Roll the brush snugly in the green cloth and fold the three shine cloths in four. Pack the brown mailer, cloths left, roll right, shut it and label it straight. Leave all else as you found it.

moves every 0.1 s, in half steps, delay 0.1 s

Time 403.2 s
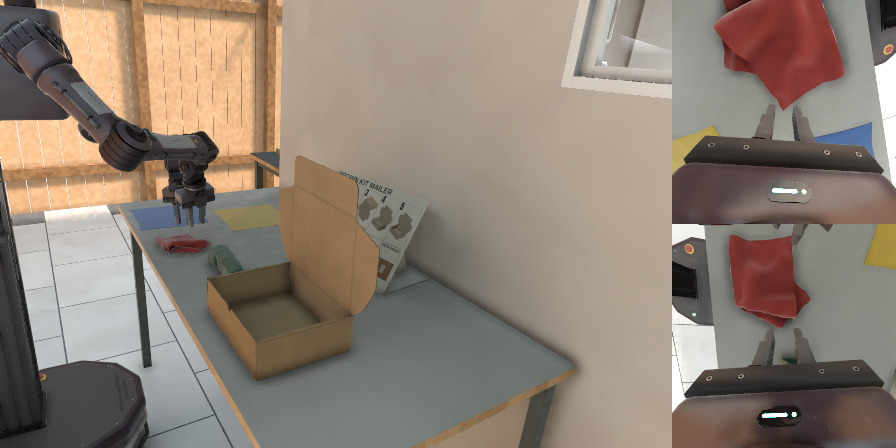C519 R397637612491597522574492567027e382557527 L375651644504600499400504505024e298572665

R522502514496484507500 L497524501502512508500
R520506518498478504500 L497524501
R517508518499476502500 L497522501
R515510519500476500500 L497520501
R515510519500478500500 L497518501
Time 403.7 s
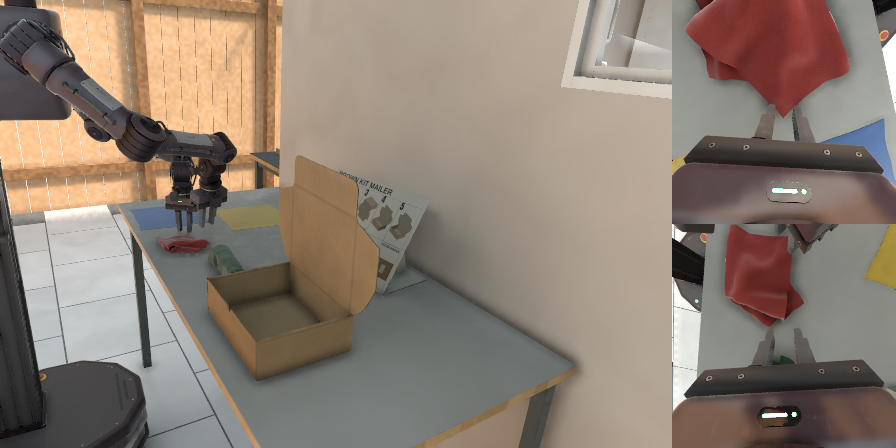C519 R403639617483597518559496581027e385554540 L375658644500600500401500511024e301571664

R514510517497482501500 L498516499
R507504508 L498510499
R499500502500498500500
hold
hold
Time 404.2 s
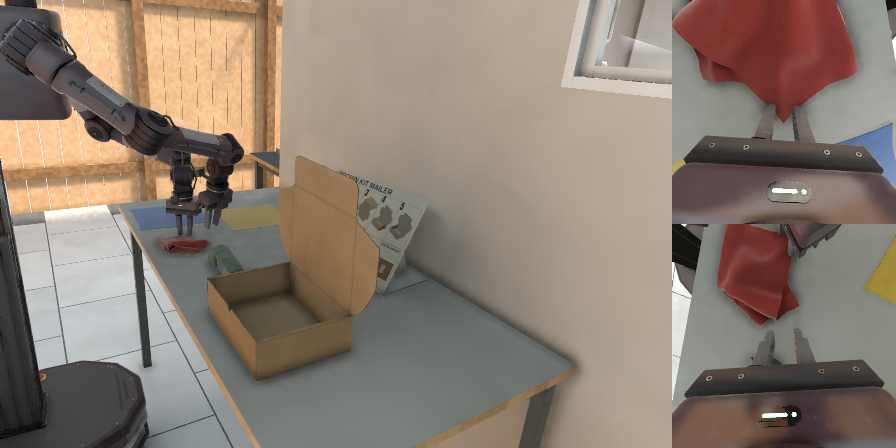C519 R405641620481597515552497585027e386552546 L375661644500600500401500511024e302570664

hold
hold
hold
L498502499
L498504499
L498504499
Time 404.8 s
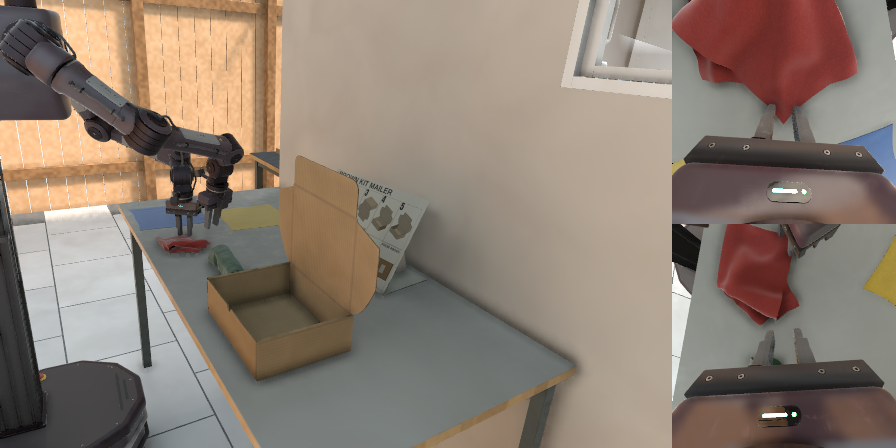C519 R405641620481597516552497585027e386552546 L375661644500600500401500511024e302570664

R498498499 L498504499
hold
L496506500500502500492
hold
L496504500
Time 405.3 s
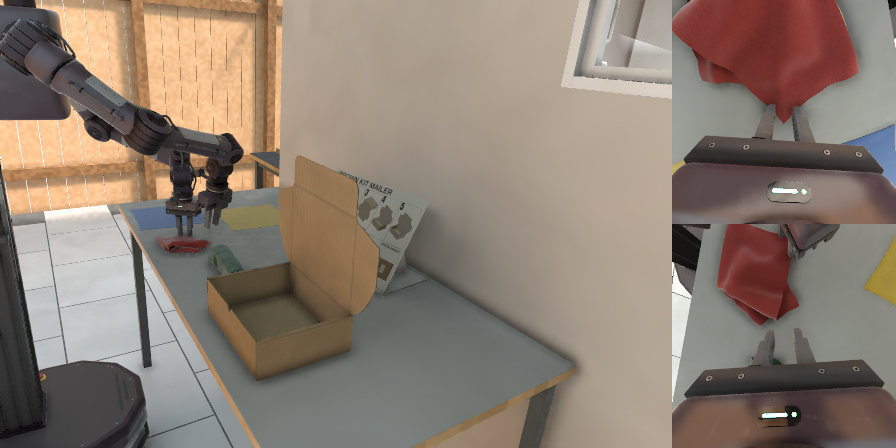C519 R405641620481597516552497585027e386552546 L375661644501600500401501512024e302570664

hold
L496504500500498500490
L496504500502498501503
L493506501502500501505
hold
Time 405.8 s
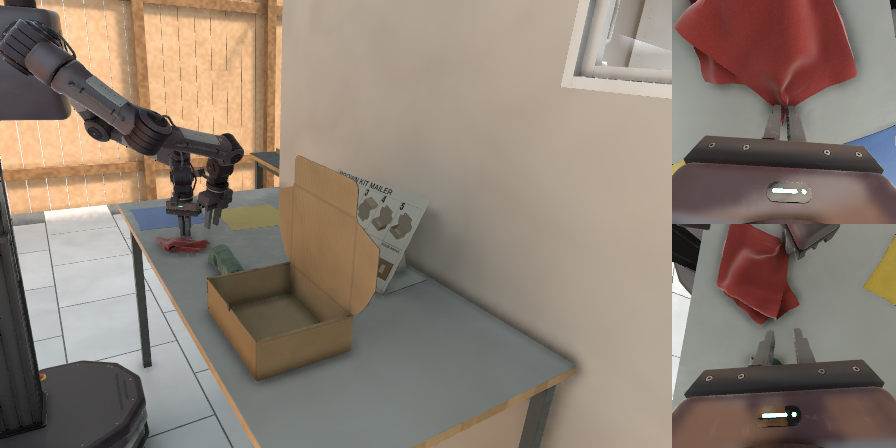C519 R405641620481597516552497585027e386552546 L376661644501600500401501511009e302570664

L493504501
hold
hold
L496506500
L496506500499500502493
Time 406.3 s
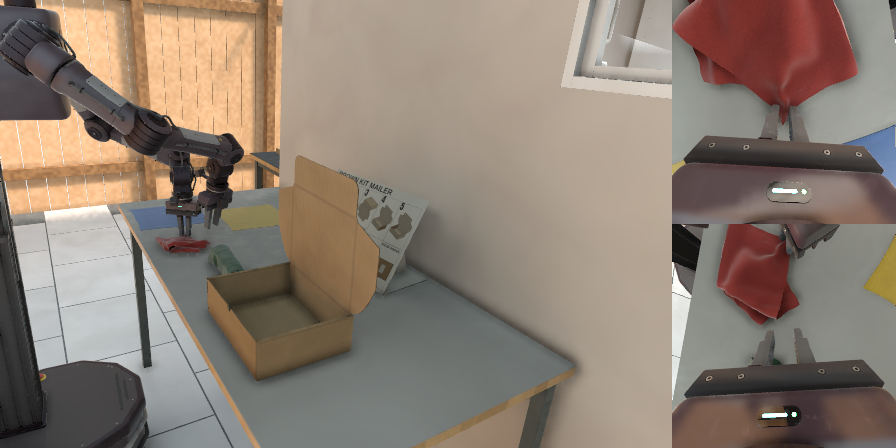C519 R405641620481597516552497585027e386552546 L375661644501600500401501511013e302570664

L496506500499500502493
hold
L493504501
hold
L495504502502500501495
hold
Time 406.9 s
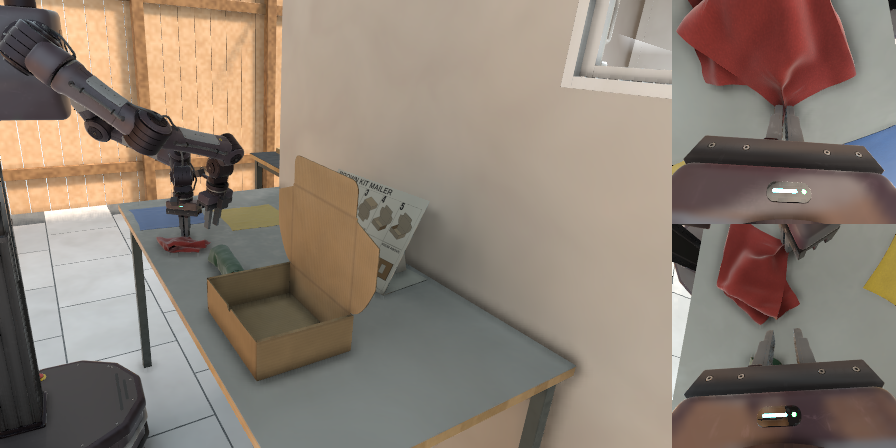C519 R405641620481597516552497585027e386552546 L376661644501600499401501511002e302570664

hold
hold
hold
L493506501
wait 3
L491496500
L488486501
L491478500499498502500
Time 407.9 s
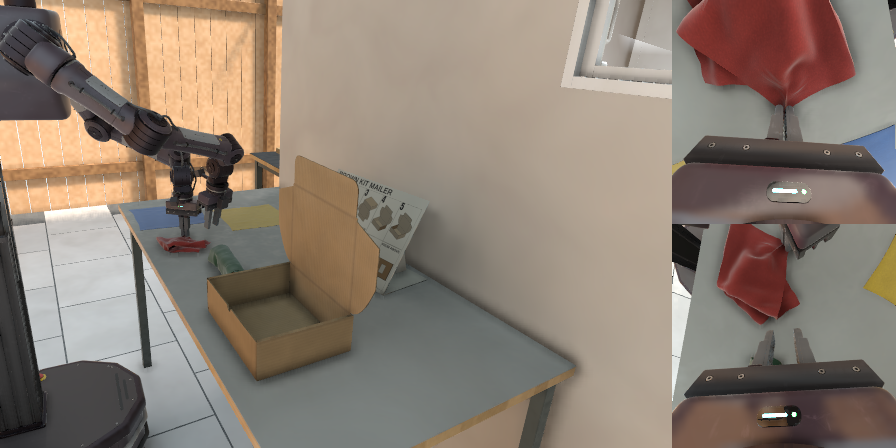C519 R405641620481597516552497585027e386552546 L375661644500600500401500511002e301571664

L491472500496494498500
L491470500488490493500
L489472499481484490500
L488472501480482487500
L487472502480482487500
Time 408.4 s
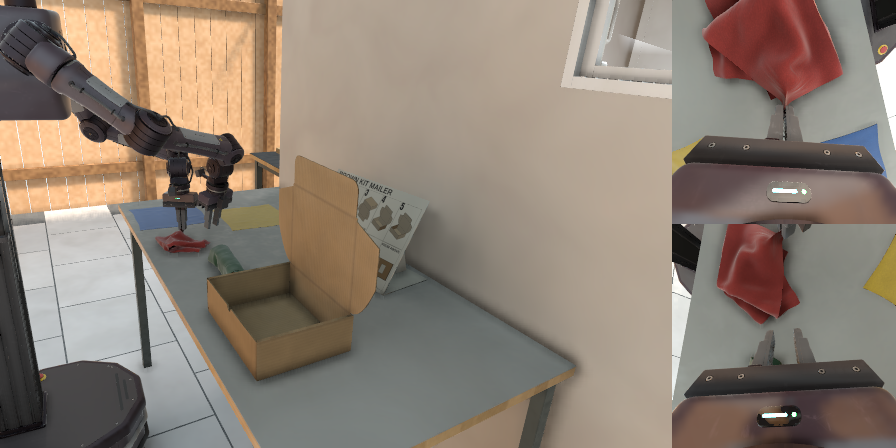C519 R405641620481597516552497585027e386552546 L373654644506599490400506501002e292572667

L489474503479482489500
L489478503481484490500
L489482503485486490500
L491486504487488491500
L494492503
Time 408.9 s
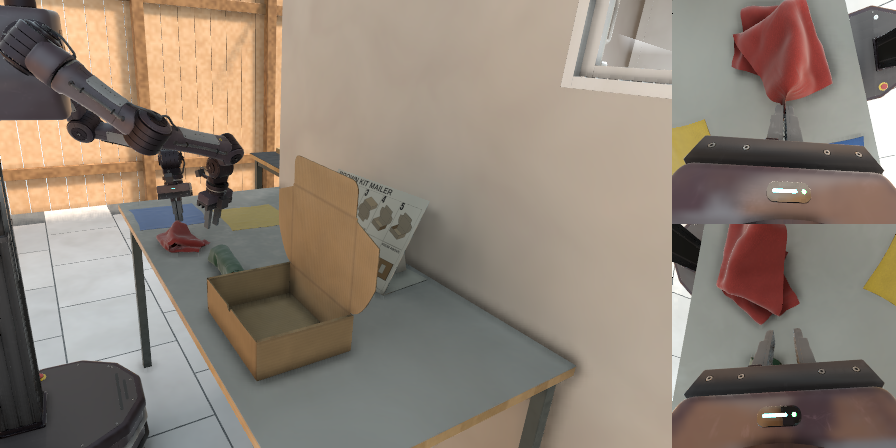C519 R405641620481597515552497585027e386552546 L370648645519595475402516485002e280574670

L497496501
hold
hold
hold
hold
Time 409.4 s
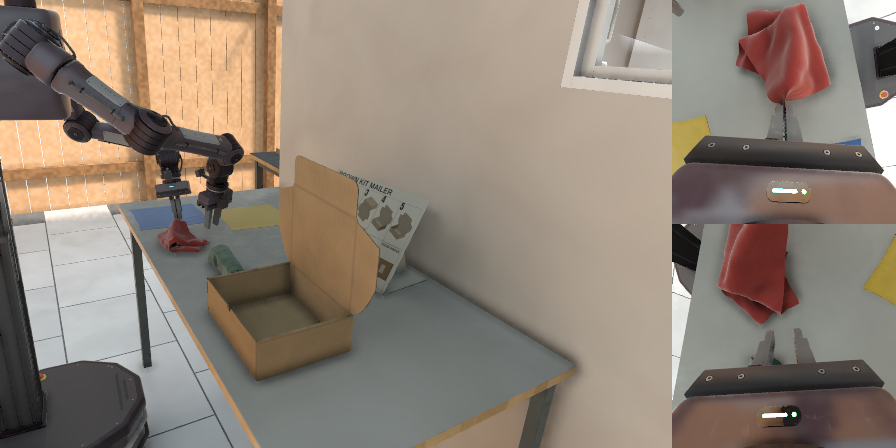C519 R405641620481597515552497585027e386552546 L370647646521594474403517483002e280574670

hold
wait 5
R495500502499492497500 L497498496496494500500
R491502504500486496500 L497496496493488501500
R490502506498482495500 L497496496491484500500
R490504506498480495497 L496496495491482500500
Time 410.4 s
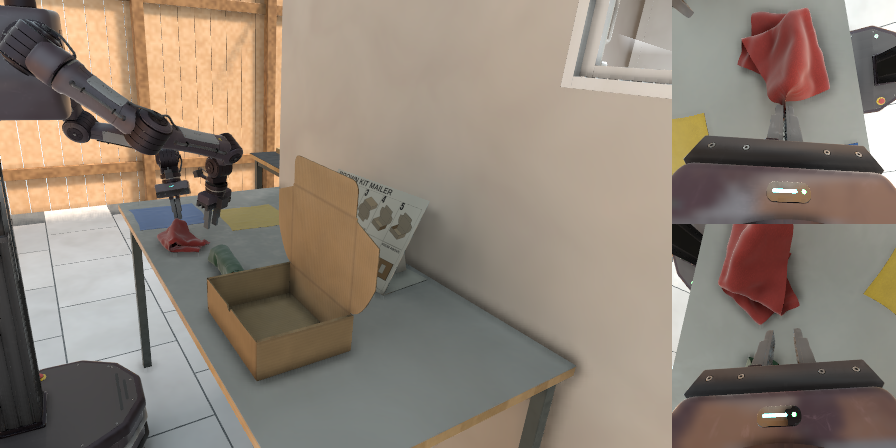C519 R404641621482598513544496590027e386552548 L370647645523593471405515475002e278574670

R488506509498478495500 L496496495491482500500
R486510508499476493500 L498496495490482501500
R488510509499476493500 L498496495488480501500
R488512509499474493500 L498496495488478501500
R487512511498474492500 L496496495488476501500
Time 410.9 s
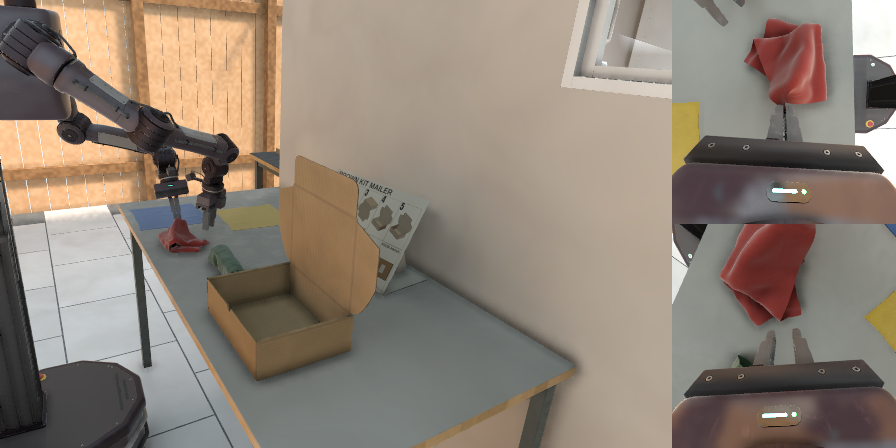C519 R401645624485599508522495597024e385551553 L369646644528590467411511456002e274575667

R487514511498472492500 L497496496488476501500
R486516513498472492500 L497496494488480501500
R484516512499474490500 L498496495490482501500
R486518513499474490500 L497498496490484501500
R485520515499474490500 L497496496492486502500
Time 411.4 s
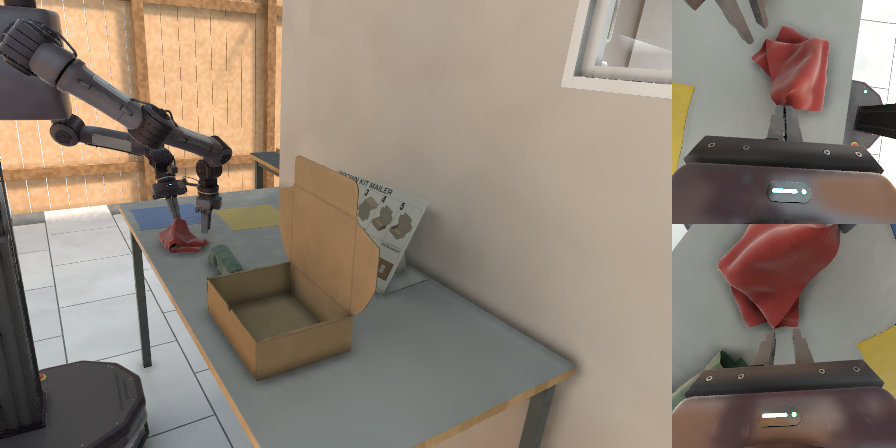C519 R398649628492600503496497600024e383551560 L369645643534587463421505439002e270577664

R486520513497476489500 L497498494493488501500
R489522508499478490500 L497498496495488502500
R493524505499482493500 L497498496495490502500
R497526501498488495500 L499498497497494501500
R498528499499492497500 L499498497498496499500
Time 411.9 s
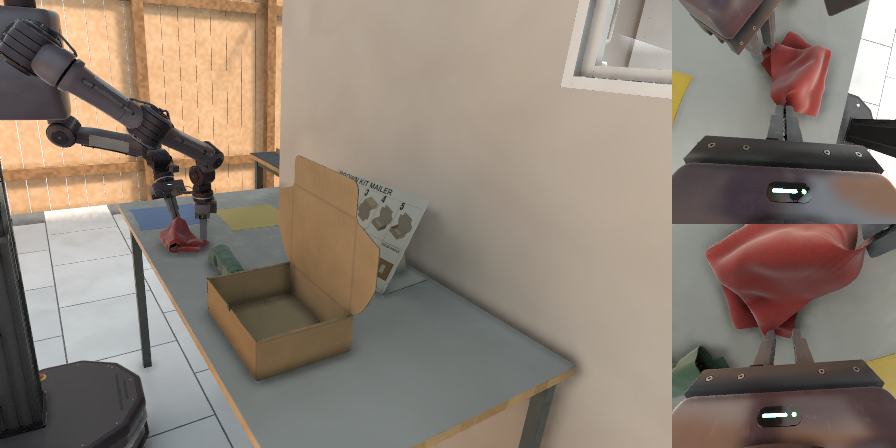C519 R396656631500600500477500597024e379552566 L369645643536585462427500431002e269577663

R497528496 L498498499500498500500
R497516496
hold
R499498497
hold
R498498499
R498500504
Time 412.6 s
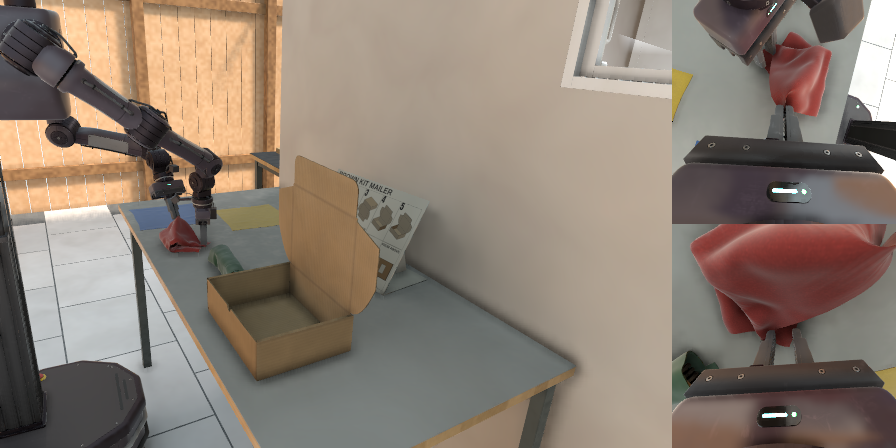C519 R396660630500600500476500597024e377553568 L369645643536585462428500431002e268577662

R499502506
R500504504
R500504500
R499504497
hold
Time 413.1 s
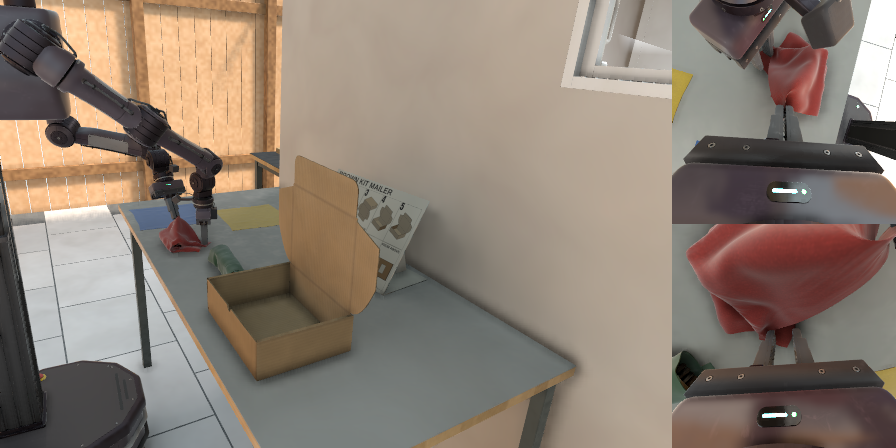C519 R396661632500600500476500597024e375553571 L368645643536585462428500431002e268577663

hold
R497504496501500498492
hold
hold
hold
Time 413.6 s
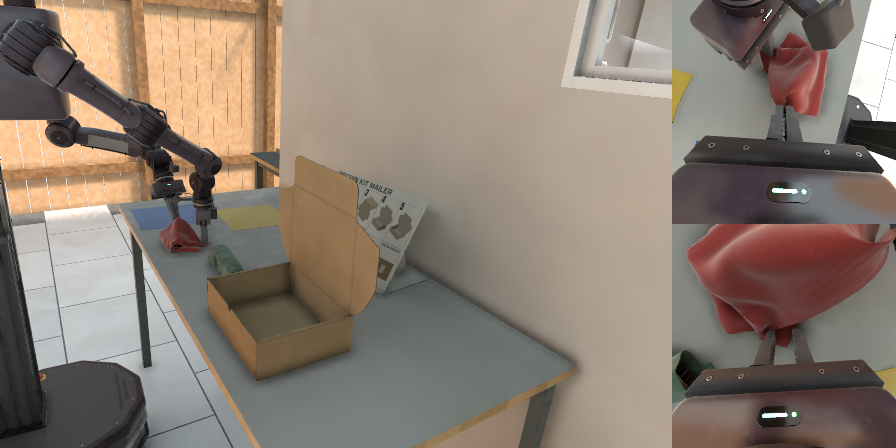C519 R396661632501600500476501597024e375553571 L369645643536585462428500431002e268577663

R497504496502500501504
hold
R497504496502502501496
hold
hold
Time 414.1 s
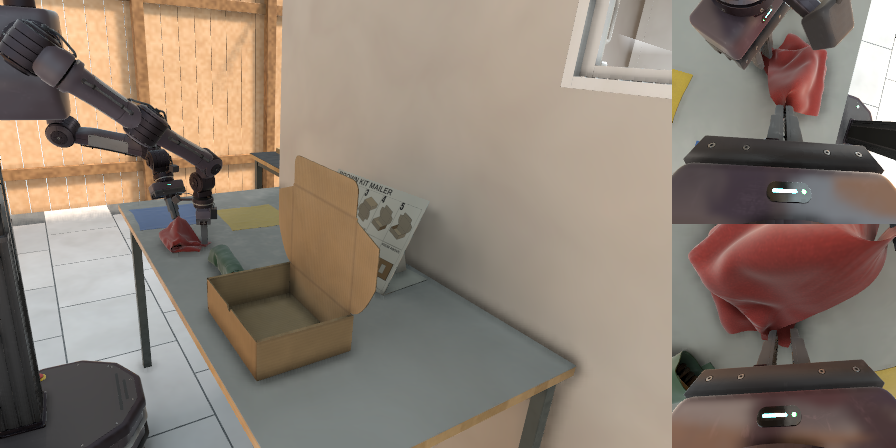C519 R396661632500600500476500597017e375553571 L369645643536585462428500431002e268577663

hold
hold
hold
R497504496500500500493
R497504496500500500493
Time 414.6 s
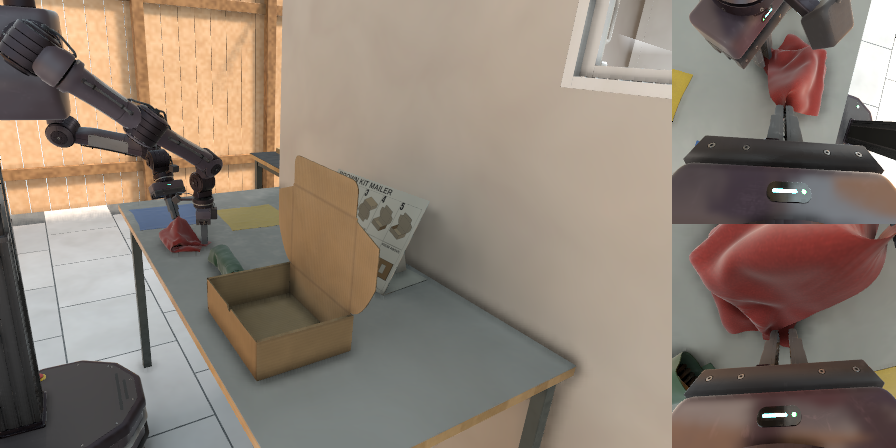C519 R396661632500600500476500597003e375553571 L369645643536585462428500431002e268577663

R496504498503500499495
hold
R497504496500500500500
hold
hold
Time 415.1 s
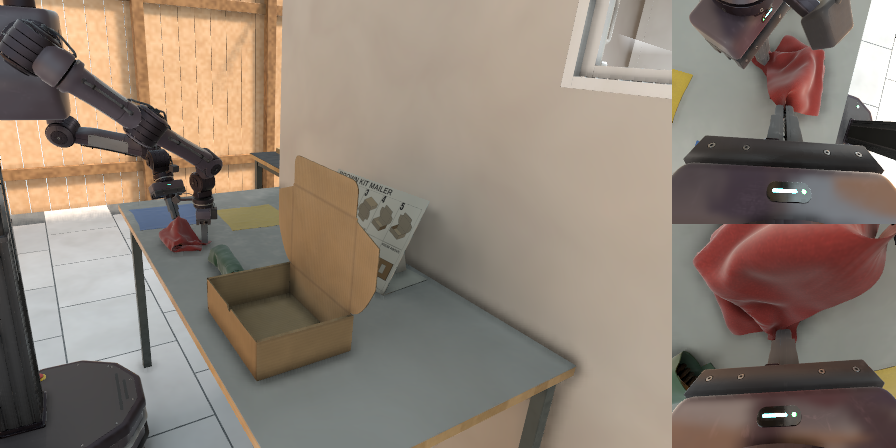C519 R396661632500600500476500597000e375553571 L369645643536585462428500431002e268577663

hold
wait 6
R497494496502498501500
R497484496502496501510
R497484496500492500508
R496486498500488500513 L499498497
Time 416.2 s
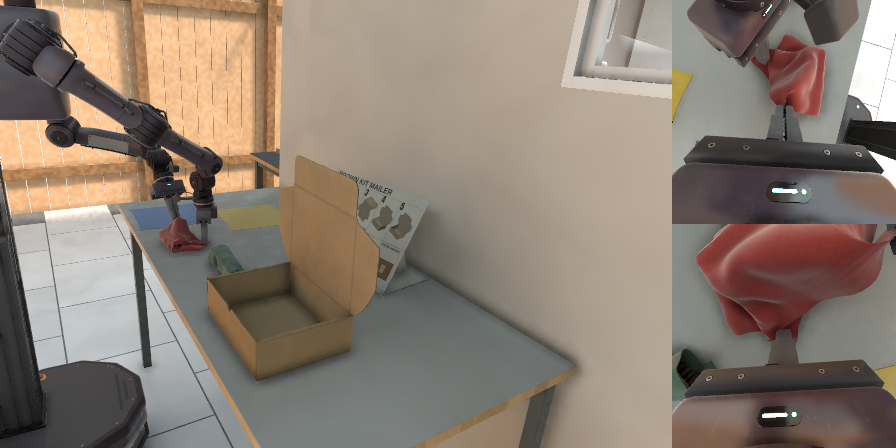C519 R396659632500600500474500597000e377552569 L369645643536585462428500431002e268577663

R496490498500486500500
R497492501500484500511
R498494504500484500500
R498496504500486500505
R496498503500488500500
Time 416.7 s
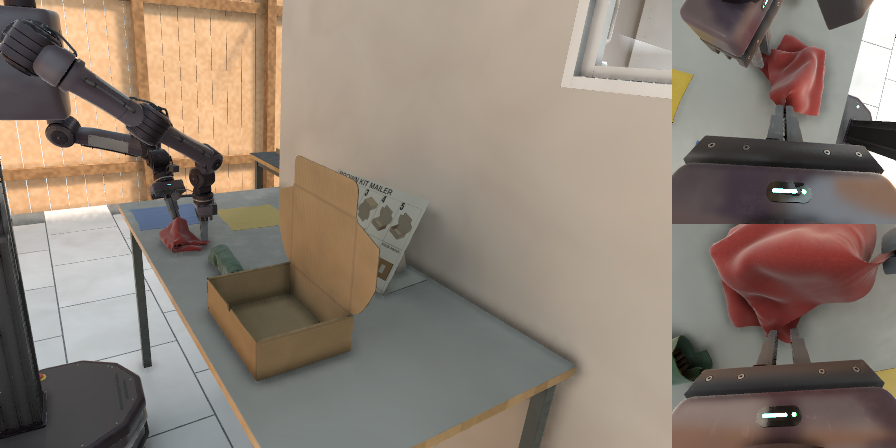C519 R396658633500600500461500592021e377551570 L369645643536585462428500431002e268577663

R496498503500488500500
hold
hold
hold
hold
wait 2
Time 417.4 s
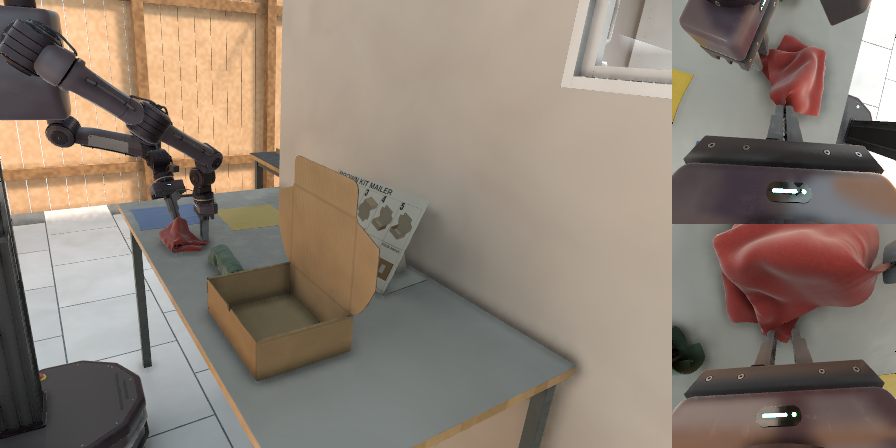C519 R396658634500600500455500589022e377550572 L369645643536585462428500431002e268577662

R497498496
R497498494
hold
hold
hold
R498500499502494501500
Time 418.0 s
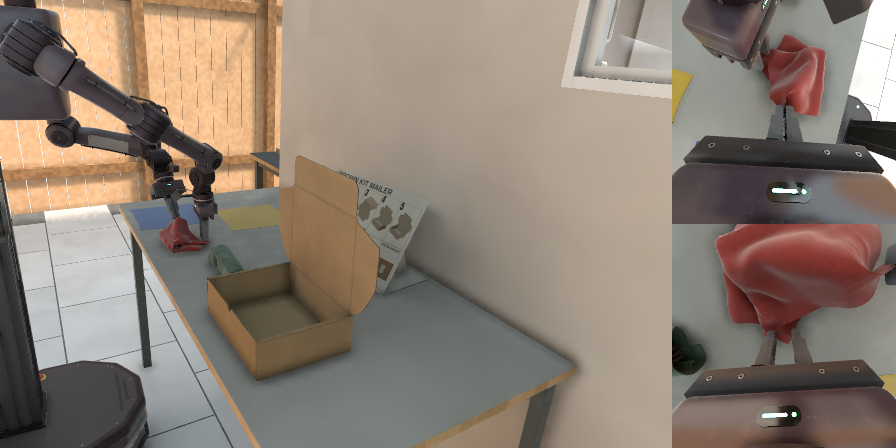C519 R395658633500600500455500589022e377551571 L369645643536585462428500431002e268577662

R499500497502490501500
R502502496501488498500
R502504496501484498500
R500504496500482500500
R502504496500484500500
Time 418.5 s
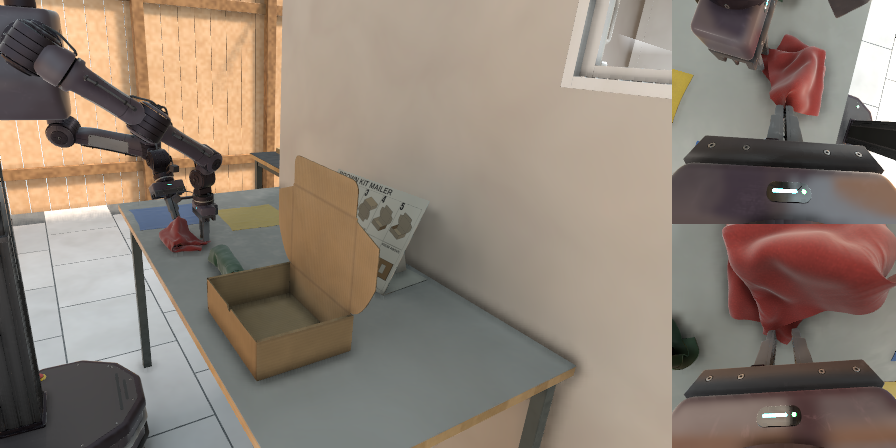C519 R396659633500600501445499583022e377550571 L369645643536585462428500431002e268577662

R502504496500484500500
R502502496500484500500
R502502496501486498500
R499502497501488498500
R497500496500494500497
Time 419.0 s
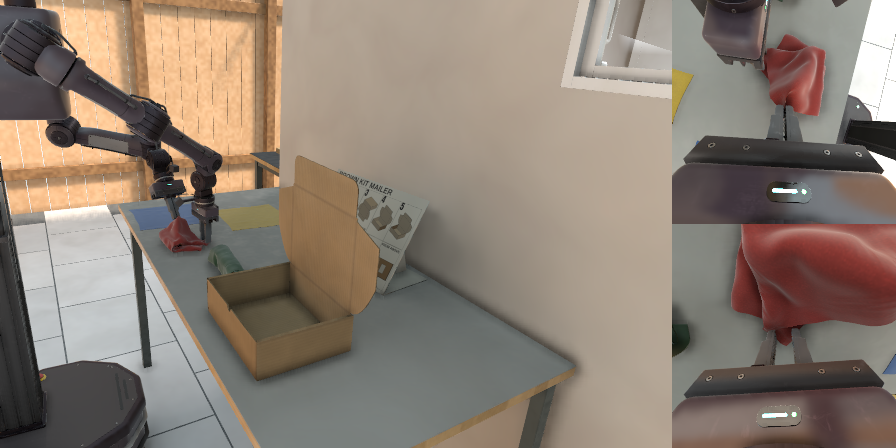C519 R397660633500600500433500574022e376550573 L369645643536585462428500431002e268577662

hold
hold
hold
hold
hold
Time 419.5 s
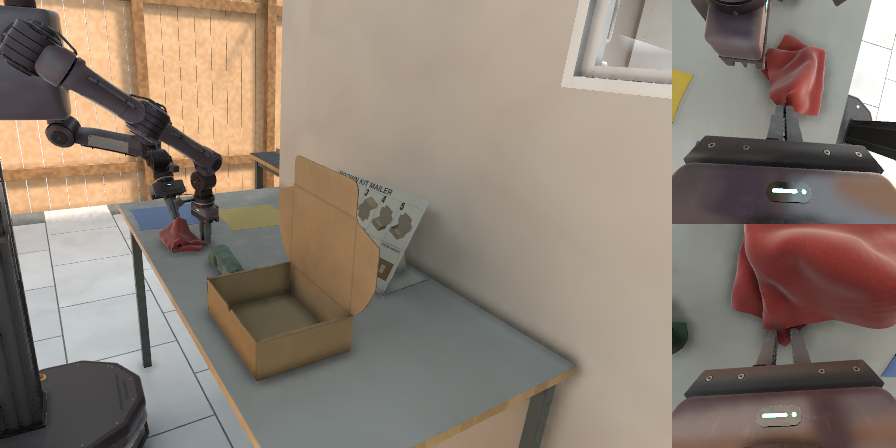C519 R397660633500600500432500574019e376550573 L369645643536585462428500431002e268577662

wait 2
R499502497
R499504497
R497504496
R497504496
R497506496
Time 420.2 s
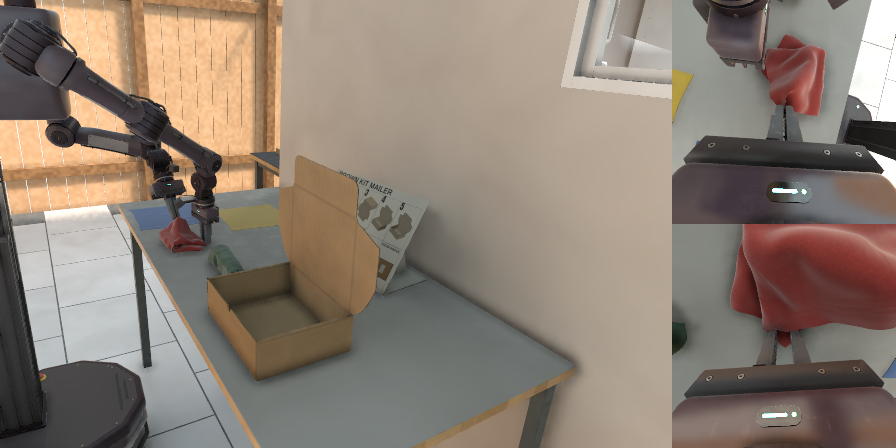C519 R397661633500600500432500574019e375550575 L369645643536585462428500431002e268577662

R497504496
hold
R497504496502498501495
hold
R497502496500500500500
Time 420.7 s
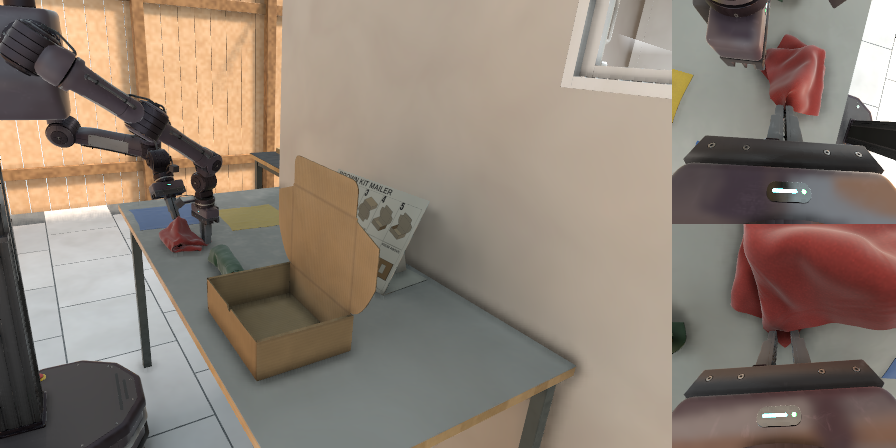C519 R397661633500600501432499573019e375550575 L369645643536585462428500431002e269577663

hold
R497504496
hold
R497502496501500498497
hold
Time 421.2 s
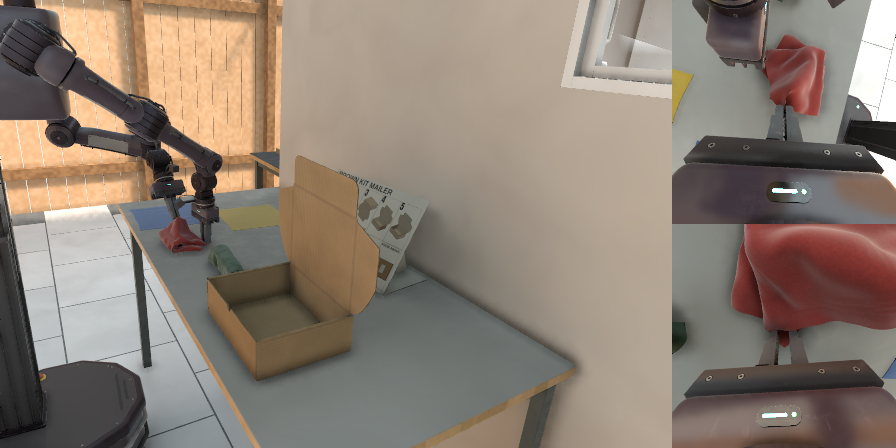C519 R397661633500600500432500573011e375550575 L369645643536585462428500431002e268577662

R497504496
hold
R497504496502500501494
R497504496502500501494
R498504495500500500495
